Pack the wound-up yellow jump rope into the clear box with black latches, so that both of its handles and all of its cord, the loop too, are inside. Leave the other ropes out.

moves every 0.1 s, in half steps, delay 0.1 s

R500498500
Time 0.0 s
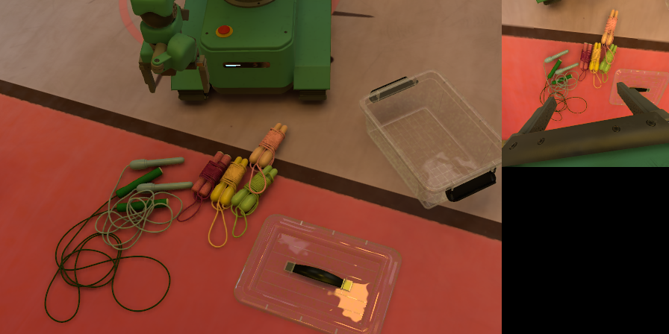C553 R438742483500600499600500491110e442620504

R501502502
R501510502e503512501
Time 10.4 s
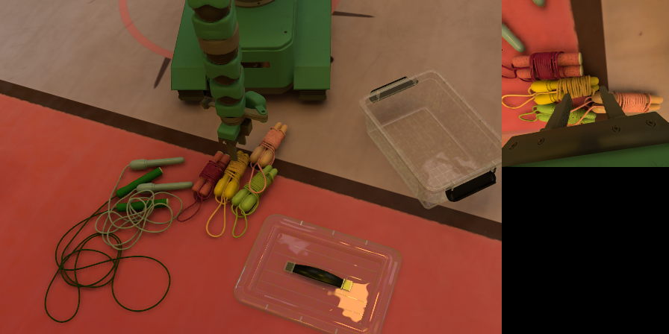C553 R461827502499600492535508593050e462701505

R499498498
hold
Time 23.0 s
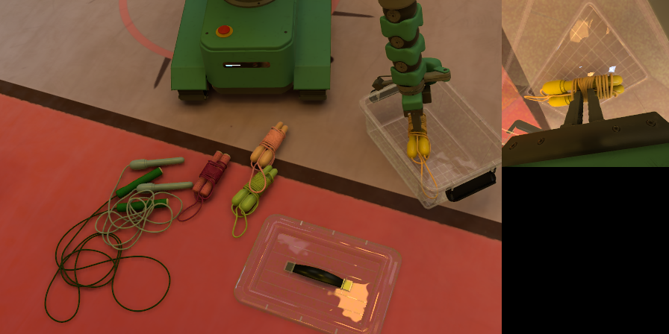C553 R583823510521596480518516597010e558702534

hold
hold
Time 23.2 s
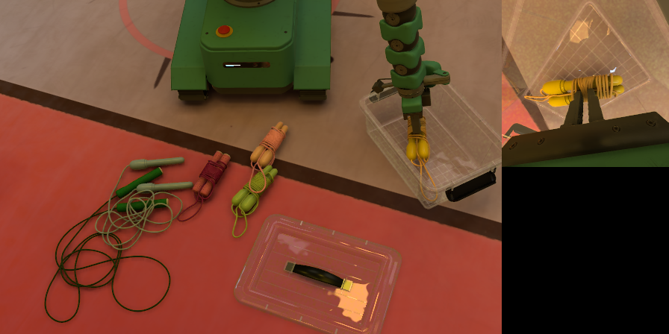C553 R583825510520596480518516597010e558704535

hold
hold
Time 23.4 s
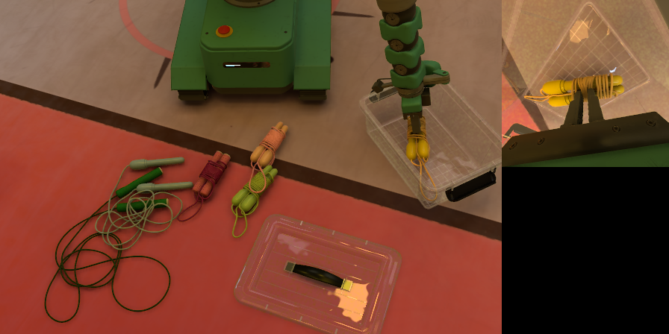C553 R583825510520596480518516597010e558704535

hold
R500498500500500500540
hold
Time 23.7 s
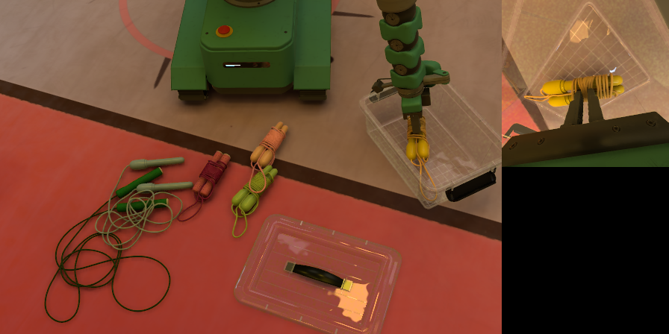C553 R583825510520596480518516597010e558704535

hold
hold
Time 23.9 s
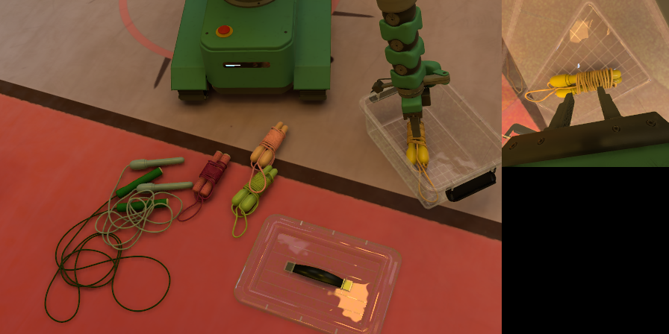C553 R583825510520596480518516597050e558704535

hold
hold
R500490500
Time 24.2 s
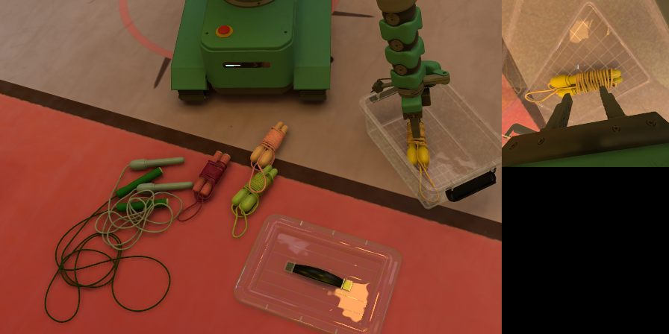C553 R583825510520596480518516597050e558704535

R500480500
R499458498
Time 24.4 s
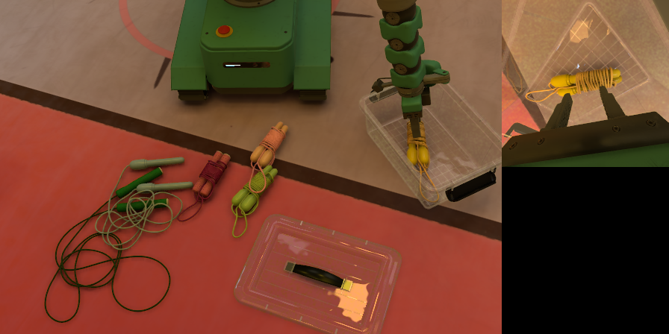C553 R583824510521596480518516597050e558703535

R501432497
R502408499500498500540
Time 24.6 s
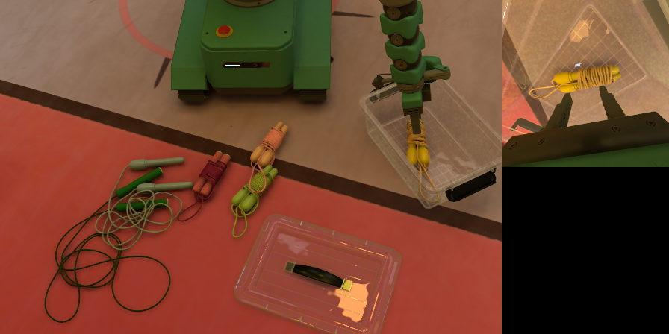C553 R582819510521596480518516597050e559699534

R501394502500498500540
R490392508501500502540
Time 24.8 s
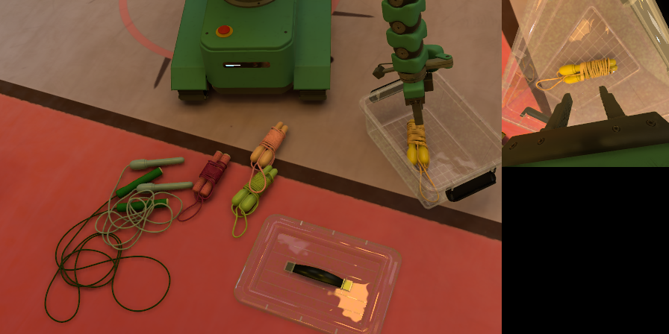C553 R582808510521596480517516597050e560690533

R481396517501500502540
R472402527501500502521
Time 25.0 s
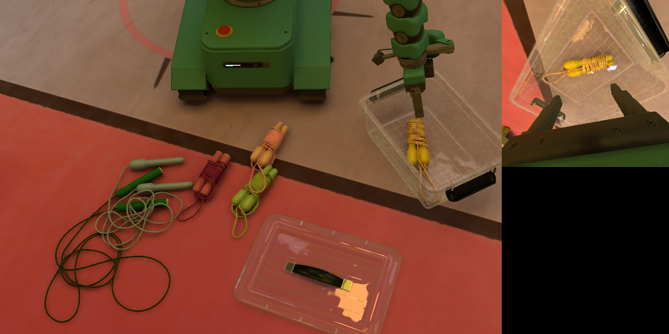C553 R581797511521596480517516597095e561678532

R469414535e471414499
R472430536500500500500e478430494
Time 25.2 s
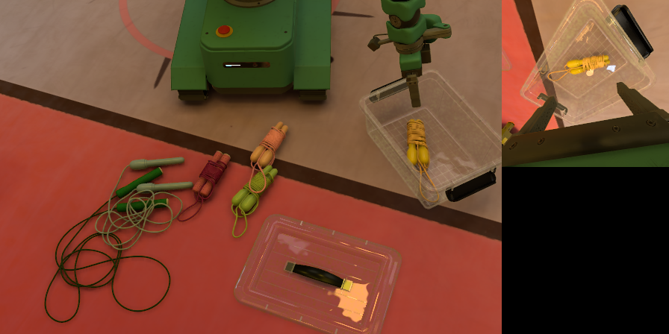C553 R578788514521596480517516597110e558667533

R475454523e487456495
R487476510e495480498
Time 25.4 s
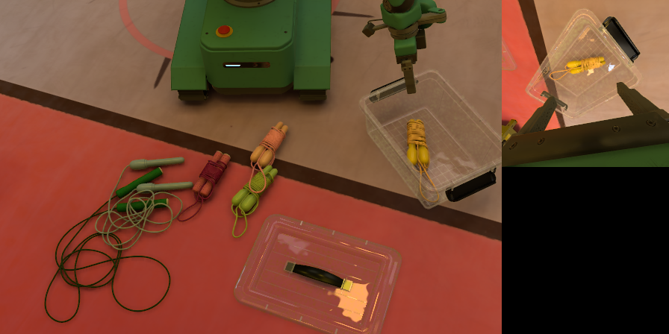C553 R575781518521596480517517597110e555659532

R494490502e499492498
hold
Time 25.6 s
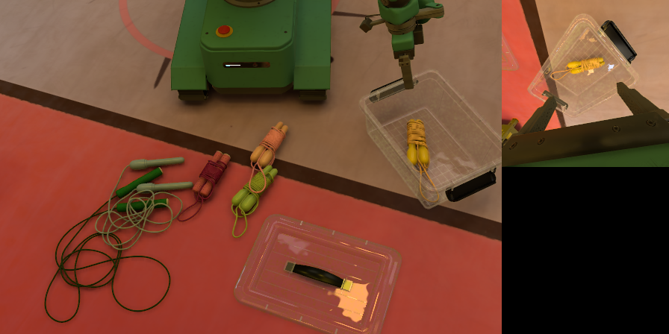C553 R574779518521596480517517597110e554656532

hold
hold
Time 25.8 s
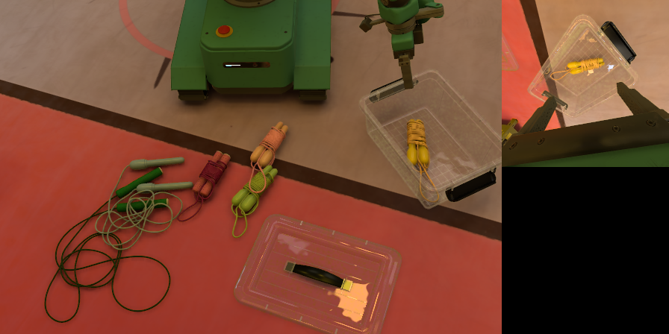C553 R574779519521596480517517597110e555656532

hold
hold
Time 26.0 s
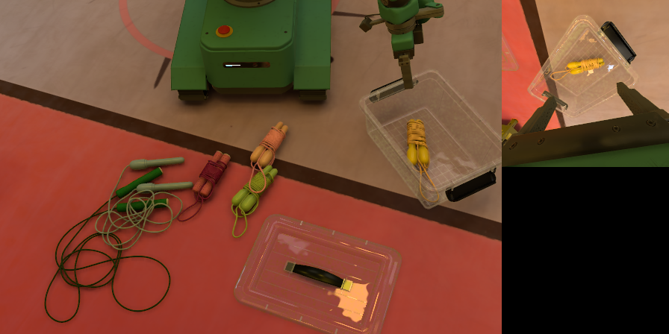C553 R574779519521596480517517597110e555656532

hold
hold
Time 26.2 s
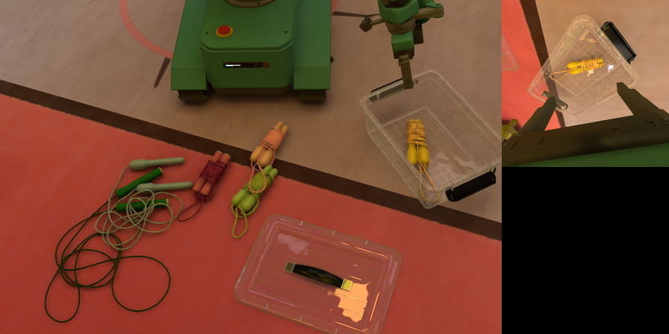C553 R574779519521596480517517597110e555656532

hold
hold
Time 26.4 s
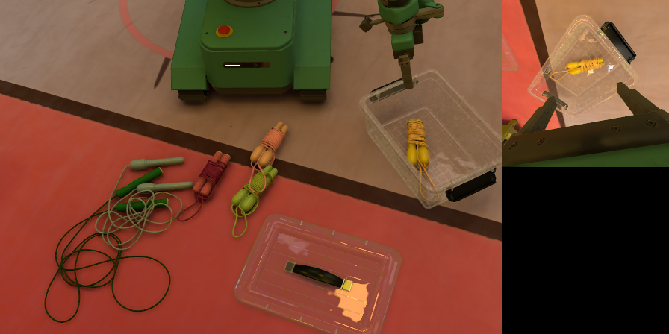C553 R574779519521596480517516597110e555656532

done
